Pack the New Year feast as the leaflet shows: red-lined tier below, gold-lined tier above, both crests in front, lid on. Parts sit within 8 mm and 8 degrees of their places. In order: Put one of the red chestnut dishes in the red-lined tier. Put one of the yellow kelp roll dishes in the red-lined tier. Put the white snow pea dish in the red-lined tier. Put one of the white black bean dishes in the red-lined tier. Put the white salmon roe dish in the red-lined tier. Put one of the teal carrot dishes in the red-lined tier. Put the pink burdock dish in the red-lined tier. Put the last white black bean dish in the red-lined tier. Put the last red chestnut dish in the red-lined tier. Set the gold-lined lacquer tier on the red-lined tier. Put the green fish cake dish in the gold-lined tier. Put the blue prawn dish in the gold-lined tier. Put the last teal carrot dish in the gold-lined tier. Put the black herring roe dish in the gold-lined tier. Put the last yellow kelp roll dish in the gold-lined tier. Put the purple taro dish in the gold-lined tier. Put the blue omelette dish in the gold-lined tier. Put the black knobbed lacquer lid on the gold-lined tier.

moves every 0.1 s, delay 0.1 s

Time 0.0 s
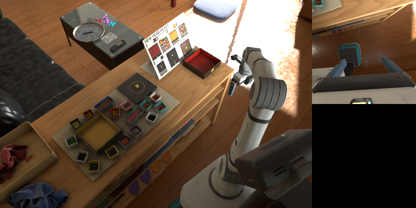C554 R607750455500600499580501560110e589654372

hold
B500500497
B502500489
B504500477
B505500462
R501500500 B507500448
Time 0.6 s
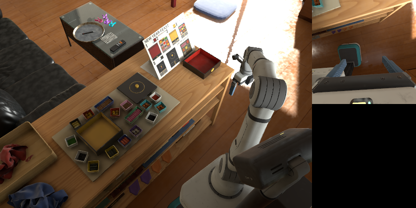C554 R610750456500600499582501557110e589654373

B508499434
R501500500 B510499422
B512499409
R501500500 B512499399
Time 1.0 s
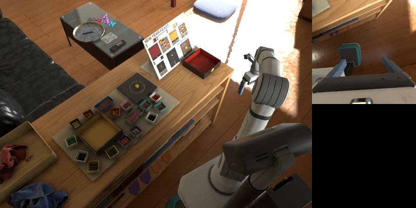C554 R623750455500600500588501547110e592654375

B513498391
R501500499500501500500 B514497386
B515495383
R501501501 B514496383
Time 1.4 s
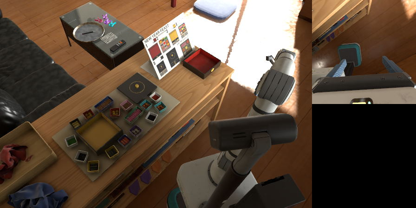C554 R648751449499600499597501523110e599654380

B513495384
B513492391
B511493399
R499500500 B509494410
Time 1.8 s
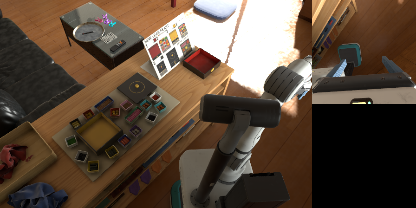C554 R669751439499600499600501501110e604654381

B510490424
R503502503 B509489441
B506492454
R495496498 B505490463
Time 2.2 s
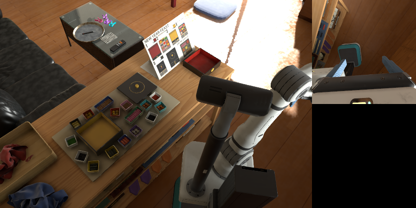C554 R683751426499600499598501482110e609654381

R501500501500499500500 B503489479
R501502503
B501489501
B504489513
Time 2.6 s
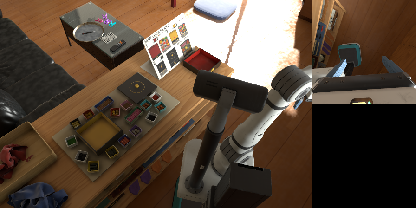C554 R686750423499600500598501479110e611654382

B507489527
B510490544
R499499500 B513490563
R499500501 B516491580
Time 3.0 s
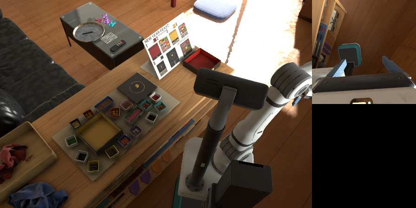C554 R685750429499600500598501481110e611654385

B519492597
R499500501 B522493613
B524495624
R499500502500499500500 B524495633
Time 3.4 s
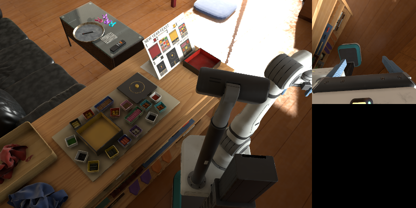C554 R675750450499600500600501495110e609654396

R501500499 B527498639
B529501643
B529501646
B528501645
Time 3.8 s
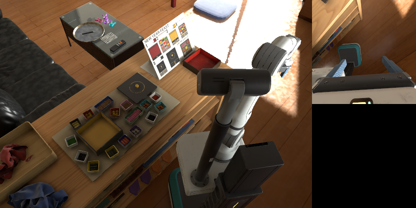C554 R652750480500600500598500519110e601654410

B530506635
B530507624
B526503616
B526508606
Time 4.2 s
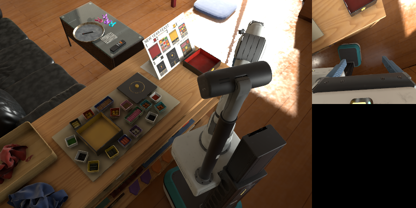C554 R616750507499600499587501549110e587654426

B526511587
R495500500 B520506572
B517508561
R501499499500501500500 B516512540
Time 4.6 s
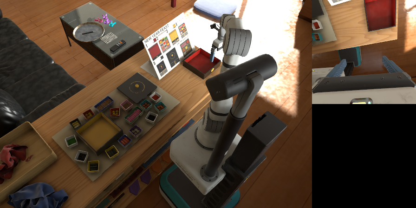C554 R589751517499600499576501565110e577654433

R494499500 B510510528
B506510519
R504500499 B503512508
R498500499
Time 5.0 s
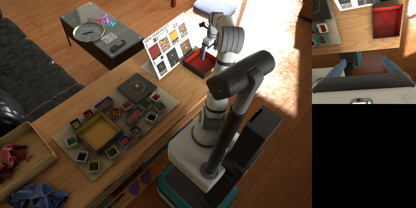C554 R576750521500600499571501570110e570654436

hold
hold
hold
hold
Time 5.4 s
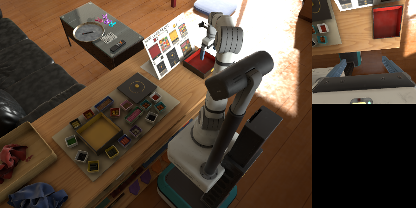C554 R576751521500600499571501570110e570654436

hold
R500499500
hold
hold
hold
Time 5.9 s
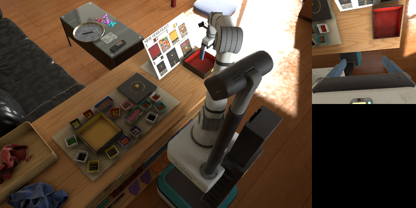C554 R576750521500600499571501570110e570654436

R496495499500500500460 B500500500
R490491496501501500460
R476490490501503500460
R463492484500505500460
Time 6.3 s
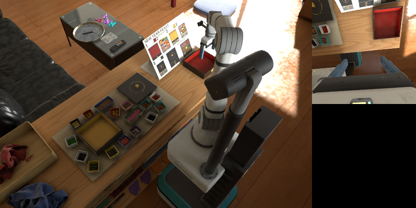C554 R573748520500600500572500570097e569653435

R452495481500506500460
R447497479500506500460
R446498479500507501460
R446498479500507501468
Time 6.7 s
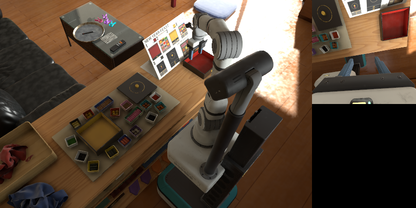C554 R553746512501600500578499563061e566652427

R446499478500507501500
R445500478499507501500
R445500478499507501500
R445500479500507501500
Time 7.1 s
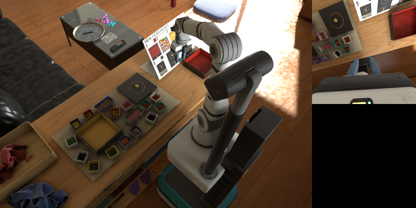C554 R531746503501600500584500555033e564651423

R445500479500507501500
R445500478500507501500
R445500479499506501500
R445500479499506501500
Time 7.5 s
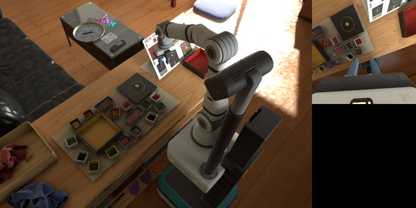C554 R509746494501600500589499546033e560652423

R445500479500507501500
R445500478500507501500
R445500478499507501500
R445500478499507501500
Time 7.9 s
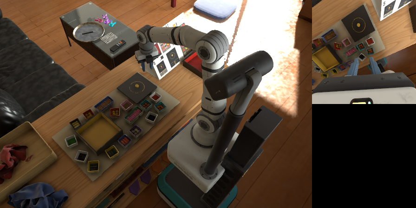C554 R486746485500600500593499538033e552653426

R445500479500507501500
R445501478500507501500
R446506479499507501500
R447513480499507501500
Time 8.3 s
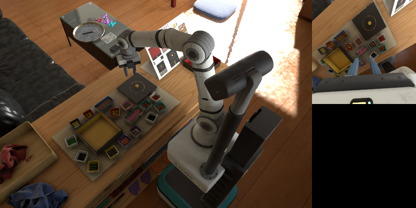C554 R464746476500600500596500528033e541656429

R451524482500507501500
R458535484500506501500
R467545487500506500500
R475551491500507500500
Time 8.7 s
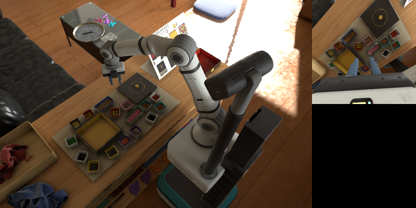C554 R445757468500600500598500519033e526662432

R484552495500507501500
R491549497500506501500
R496537499
R498525499500502501500
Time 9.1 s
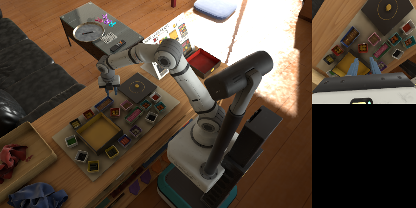C554 R439779466501600500600499509033e512671435

R500514500
R501507500
hold
hold
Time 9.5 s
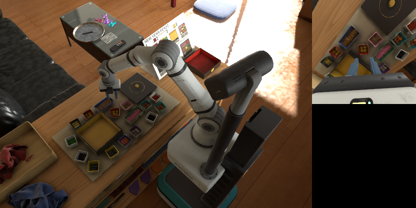C554 R439783466500600500600500509033e511672436

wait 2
R499496498500500499488
R498496495
R498511495
R499531496
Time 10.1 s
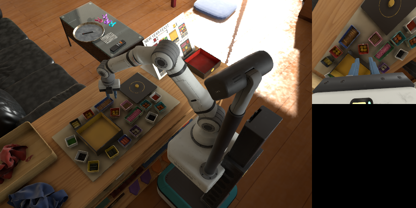C554 R438782465500600500600500508024e510672435

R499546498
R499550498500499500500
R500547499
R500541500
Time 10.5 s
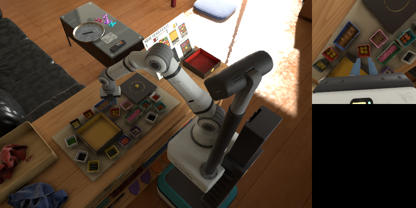C554 R438801464501600500600499509021e501681439

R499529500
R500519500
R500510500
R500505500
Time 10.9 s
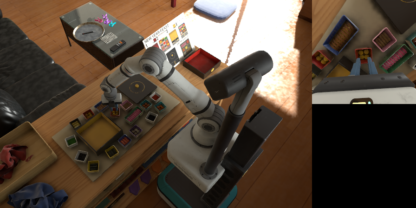C554 R438812464501600500600499509021e497685440

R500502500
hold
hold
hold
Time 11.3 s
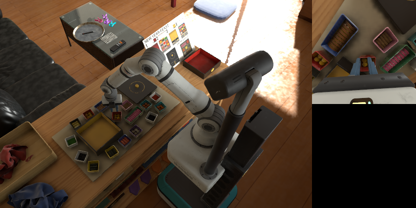C554 R438813464501600500600499509021e497686440

R503499494499501501500
R505499488499502501500
R507499484500503501500
R506500485500504500500
R505500489
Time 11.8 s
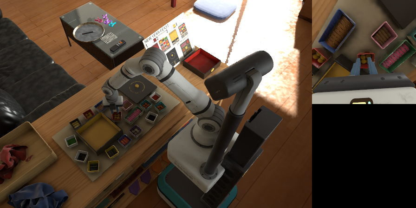C554 R440813459499600500600501506021e498683438

R503500494500501500500
R501500497
hold
hold
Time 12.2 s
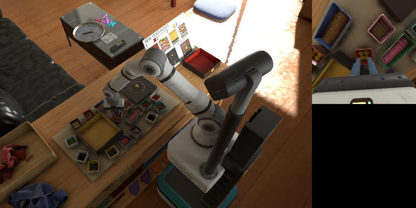C554 R441813457500600500600501504021e498683437

hold
R501501500
R501503500
R500505500500500499500
R500506499
